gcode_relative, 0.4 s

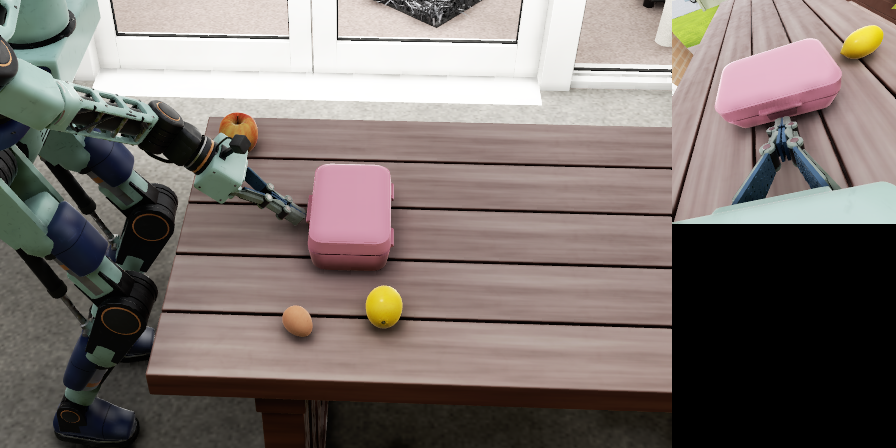R 480 -164 38, 77 1 -64, 0 -100 -1, 0. Camera 622 -1416 1155, -4 74 -67, 100 5 -1

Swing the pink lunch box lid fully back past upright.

G91 G1 X13.3 Y-0.2 Z15.9 A0.0 B0.0 C0.0 S0.2
